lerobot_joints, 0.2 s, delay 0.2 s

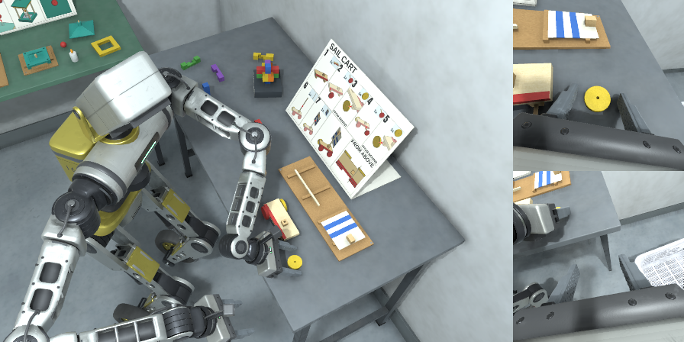R joints 83 79 -98 118 -91 33 -9, 459 -241 66, 50 50 -71, 71 -70 0, 65. L joints 82 -7 -109 76 -141 95 119, 529 -26 16, 70 37 -61, 46 -89 0, 65. Torso joints 335. Base. Camera 614 -569 1186, -20 55 -81, 94 35 0
{"right_j1.pos": 83.3, "right_j2.pos": 78.7, "right_j3.pos": -98.0, "right_j4.pos": 117.7, "right_j5.pos": -91.5, "right_j6.pos": 33.0, "right_j7.pos": -9.4, "right_grip.pos": 59, "left_j1.pos": 81.8, "left_j2.pos": -7.2, "left_j3.pos": -109.0, "left_j4.pos": 75.7, "left_j5.pos": -140.9, "left_j6.pos": 94.7, "left_j7.pos": 118.7, "left_grip.pos": 59, "t1.pos": 334.8, "forward.pos": 0.0, "left.pos": 0.0, "turn_left.pos": 0.0}

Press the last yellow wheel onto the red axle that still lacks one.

{"right_j1.pos": 83.3, "right_j2.pos": 78.7, "right_j3.pos": -98.0, "right_j4.pos": 117.7, "right_j5.pos": -91.5, "right_j6.pos": 33.0, "right_j7.pos": -9.4, "right_grip.pos": 59, "left_j1.pos": 81.8, "left_j2.pos": -7.2, "left_j3.pos": -109.0, "left_j4.pos": 75.8, "left_j5.pos": -140.9, "left_j6.pos": 94.9, "left_j7.pos": 118.8, "left_grip.pos": 28, "t1.pos": 334.8, "forward.pos": 0.1, "left.pos": 0.1, "turn_left.pos": 0.0}
